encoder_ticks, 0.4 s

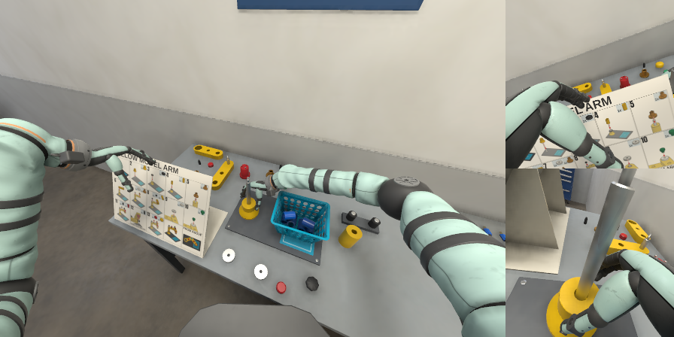R joints 73 32 -87 72 123 -32 4, 503 28 72, -34 34 -88, 71 71 -1, 69, tips 12 -2 105, 18 80 105, 3 80 105. L joints 23 49 20 123 114 -121 75, 419 309 309, -3 -42 -91, -100 9 0, 81, tips 13 10 103, 18 -89 104, 3 -90 105. Torso joints 299. Base. Head 2 40. Camera 115 4 631, 72 2 -70, 3 -100 0
2873,2413,1061,2863,3448,1681,2095,69,12,-2,105,18,80,105,3,80,105,2306,2607,2278,3442,3347,673,2900,81,13,10,103,18,-89,104,3,-90,105,299,0,0,2048,2066,2504

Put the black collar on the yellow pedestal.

2980,2485,1029,2965,3474,1669,2187,70,12,-2,105,18,81,105,3,81,105,2304,2606,2278,3442,3345,673,2899,81,13,10,103,18,-89,104,3,-90,105,300,0,0,2048,2066,2504
